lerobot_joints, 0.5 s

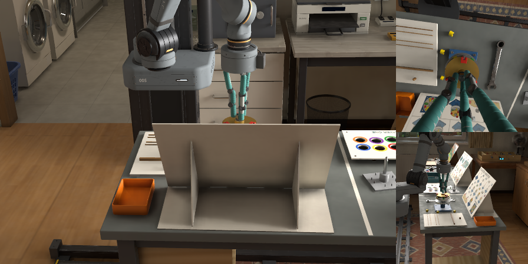R joints -16 -39 17 114 -15 57 -11, 392 300 941, 0 0 -100, -77 64 0, 18. Torso joints 719. Base. Camera 1819 334 1593, -89 -10 -45, -9 100 -4
{"j1.pos": -15.5, "j2.pos": -39.4, "j3.pos": 16.6, "j4.pos": 114.3, "j5.pos": -15.2, "j6.pos": 57.4, "j7.pos": -10.5, "grip.pos": 14, "t1.pos": 719.5, "forward.pos": 0.0, "left.pos": 0.0, "turn_left.pos": 0.0}

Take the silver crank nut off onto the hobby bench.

{"j1.pos": -9.7, "j2.pos": -47.4, "j3.pos": 18.2, "j4.pos": 111.1, "j5.pos": -15.9, "j6.pos": 59.3, "j7.pos": -76.2, "grip.pos": 11, "t1.pos": 719.6, "forward.pos": 0.0, "left.pos": -0.1, "turn_left.pos": 0.0}
